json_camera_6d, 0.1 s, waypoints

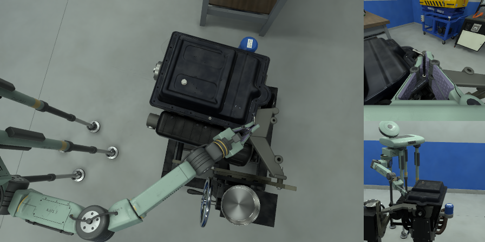R 252 22 881, 79 -44 42, 54 83 -14, 4. Camera 1885, 0 -17 -99
{"arm": {"position": [0.252, 0.022, 0.881], "rotation": [0.289, -0.342, -0.894, 0.542, 0.829, -0.142], "gripper": 0.004}}

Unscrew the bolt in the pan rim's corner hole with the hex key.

{"arm": {"position": [0.252, 0.021, 0.879], "rotation": [0.270, -0.352, -0.896, 0.585, 0.799, -0.138], "gripper": 0.000}}
